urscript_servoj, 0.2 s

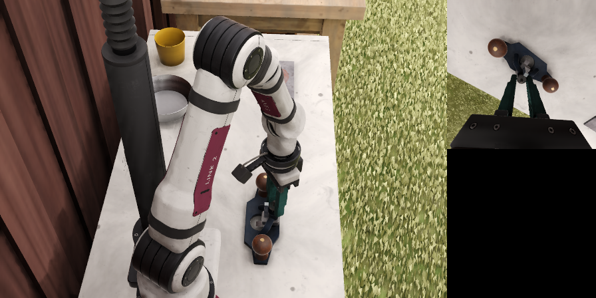R joints -58 23 131 -7 30 20, 153 251 71, -1 0 -100, -51 86 0, 20. Camera 121 -392 982, -7 65 -76, 100 8 -2
servoj([-1.0196, 0.4091, 2.2854, -0.1232, 0.5219, 0.3463])
rq_move(190)

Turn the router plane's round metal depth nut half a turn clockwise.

servoj([-1.0264, 0.4084, 2.2869, -0.1406, 0.5192, 0.6580])
rq_move(222)
